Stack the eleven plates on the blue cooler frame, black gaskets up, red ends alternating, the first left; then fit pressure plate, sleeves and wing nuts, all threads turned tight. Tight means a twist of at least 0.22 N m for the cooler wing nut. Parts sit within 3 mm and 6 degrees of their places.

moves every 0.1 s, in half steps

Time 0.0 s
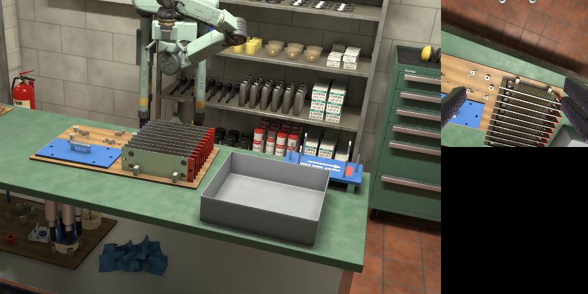C524 R455634746500600500600500506120e522609794

hold
R500494500
R500480500e500482500
R500464500e500464500
R500452500e500452500
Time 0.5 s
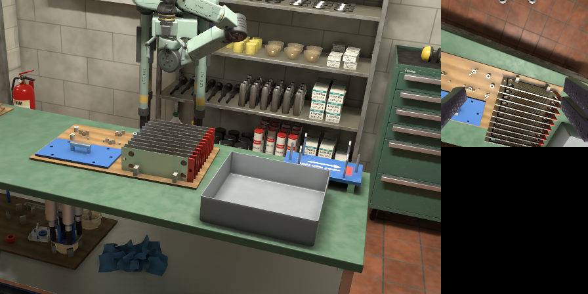C524 R455628746500600500600500506120e522605794

R500452500e500454500
R500458500e500456500
R500472500e502466501
hold
hold
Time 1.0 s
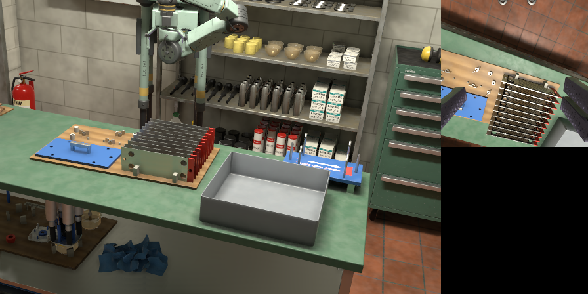C524 R455621746500600500600500506120e522596794

hold
hold
hold
hold
B501503500
B503507501
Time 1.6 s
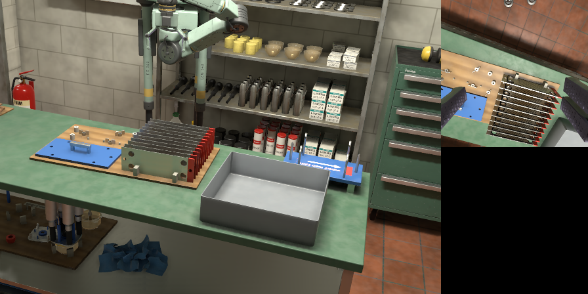C524 R455621746500600500600500506120e523596794

B504512501
B506517502
B507521502
B509524502
B510528502
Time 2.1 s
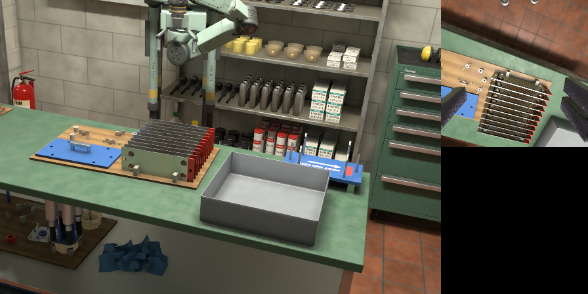C524 R467621743500600500600500507120e532596792

B511531503
B512534503
B513538504
B514540504
B515543504
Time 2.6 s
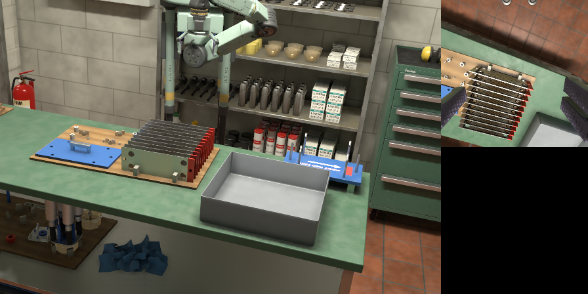C524 R488621738500600500600500508120e552596788

B515544504
B515545504
B516546504
B517547504
B516546504
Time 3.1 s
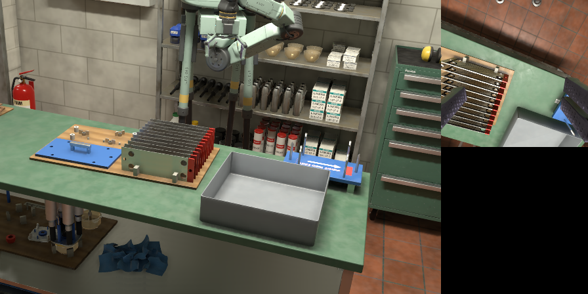C524 R514621732500600500600500510120e577596783

B516546505
B516546505
B516544504
B515542503
B514540503
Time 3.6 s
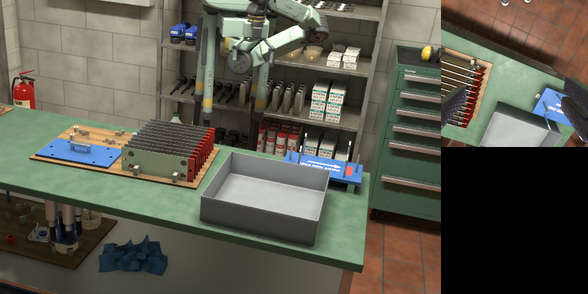C524 R540621726500600500599500511120e602596778

B513539504
B512535504
B511531503
B510528502
B508525502
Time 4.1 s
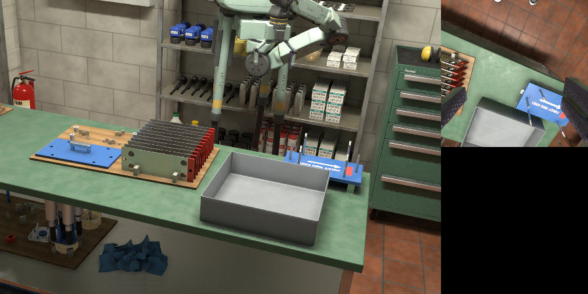C524 R559621722500600500599500512120e622596775

B507521502
B506517502
B505512501
B503507501
hold
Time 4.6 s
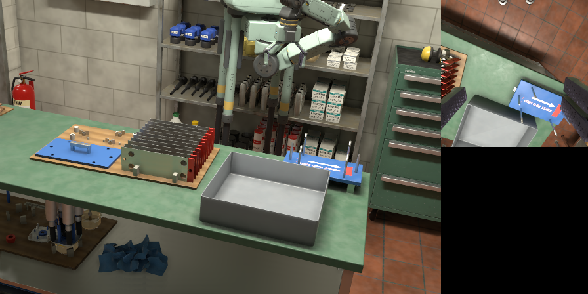C524 R567621721500600500599500513120e631596773

hold
hold
R490504497500486500460
R480510496500470500460
R461516493500448500460e483490482
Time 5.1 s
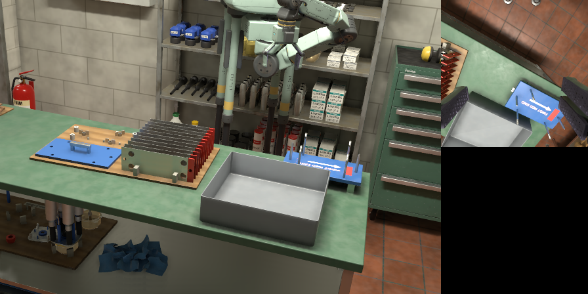C524 R564622720500600500596500527113e629594773

R447522490500428500460e480508456
R436528489500416500460e476514442
R432530491500410500460e472510447
R430528495500406500460e468508449
R432528496500406500460e467514446
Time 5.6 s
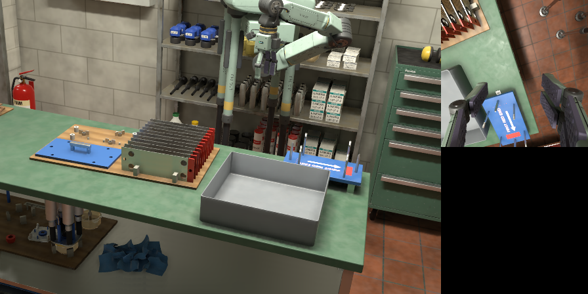C524 R547629718500600501550499587069e623596761

R431528497499406502460e466514446
R432530500497406501460e464512452
R431530502497404501460e461520445
R435528504500406500500e460522447
R435528504499406502500e458508460
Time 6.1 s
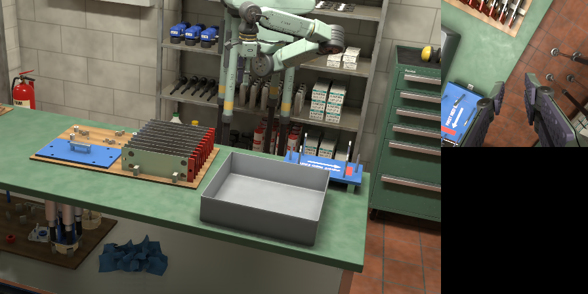C524 R529637718501600500469500595023e613600747

R434530506499404502500e455504465
R435528504499406502500e453512461
R434528501499406502500e449520455
R433528498500406500500e448512461
R434528497500406500500e446512465
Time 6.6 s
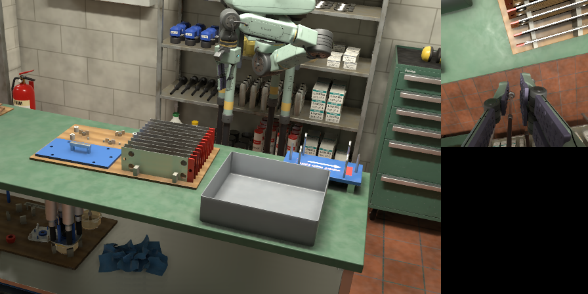C524 R512644718501600500409501541015e600603737

R433530498499404502500e444512468
R434530497499406502500e445514471
R434528497499406502500e442520469
R431528497499406502500e439512474
R431530497499406502500e439518474
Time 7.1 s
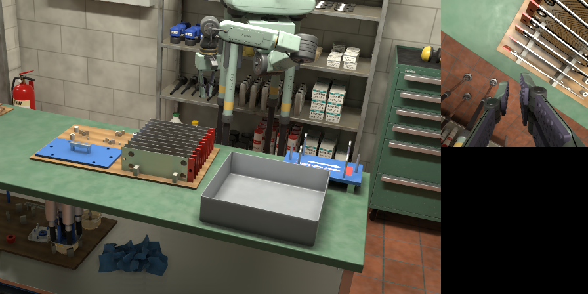C524 R496651718500600500406500467015e584606729

R433528498500406500500e440510482
R431530497500404500500e438498490
R434528497499408502500e442484499
R442532499499418502500e450488501
R455532499499434502500e460494499
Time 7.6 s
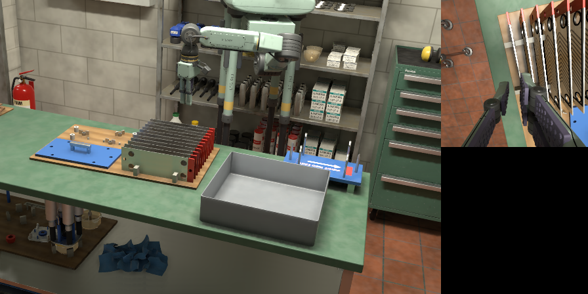C524 R478660717501600501463501407015e569606726

R471530498499458502500
R487522500499480502500
R496512500
R498504499500498500500
hold
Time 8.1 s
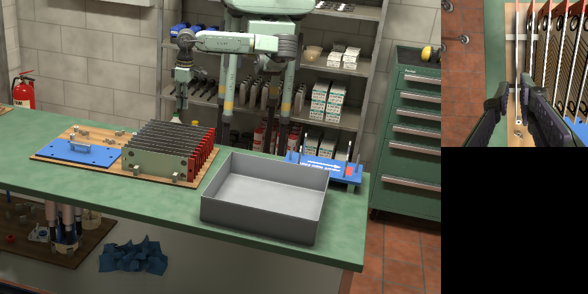C524 R475664717500600500477500403015e565606726

hold
R501518498
R502538496
R502556496
R500560496
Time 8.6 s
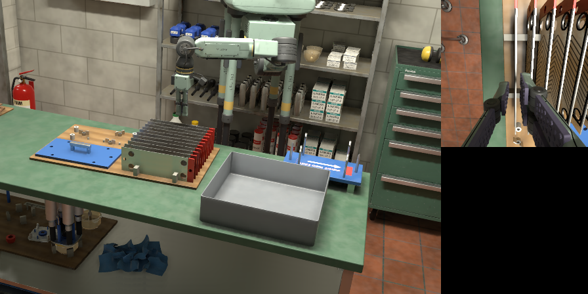C524 R476671716500600500477500403015e566609725

R501562498
R500556500
R500546500
R500532500
R500516500
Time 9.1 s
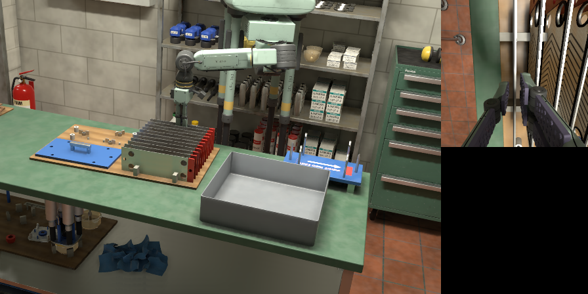C524 R476684716500600500477500403015e565614723

R500506500500500500485
R500500500
hold
hold
hold
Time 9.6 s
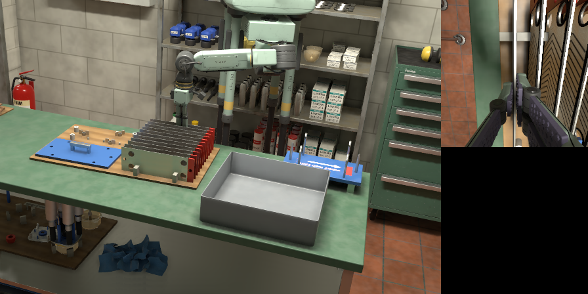C524 R476684716500600500477500403004e565614723

hold
hold
hold
R500496500
R500482500
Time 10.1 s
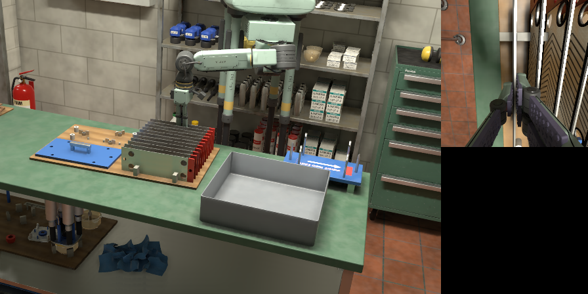C524 R476684716500600500477500403003e565614723

R500462500
R500430500
R500406500499502502500e501466514
R500402500497510501500e501466514
R502414501496522500500e497488505
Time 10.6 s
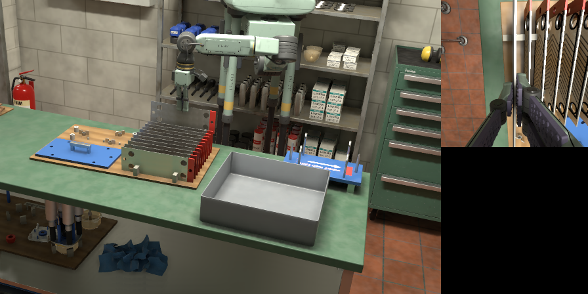C524 R476666716499600499474499403003e566607725

R500438500494540499500e496510495
R500458500491556500500e498514495
R500472500488566498500
R500478500484568496500
R500480500482568495500
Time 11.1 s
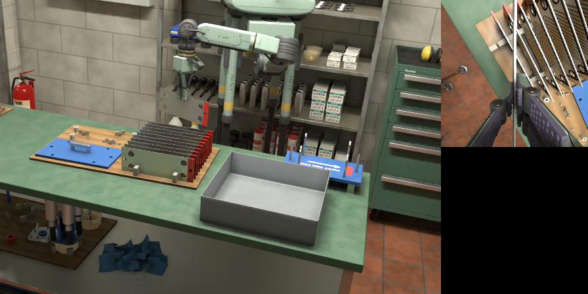C524 R476655716499600491432492427003e566608725

R500480500480568496500
R500478500479568493500
R500480500477562492500
R499488502485540494500
hold
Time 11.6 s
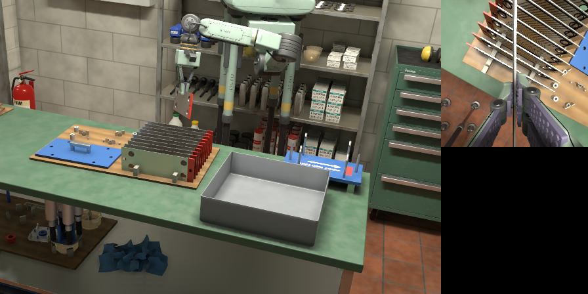C524 R476651716495597475404488474003e568606726

R500500500500502500500
hold
R500498500498504499500
R501490498488526493500
R501484498477550488500
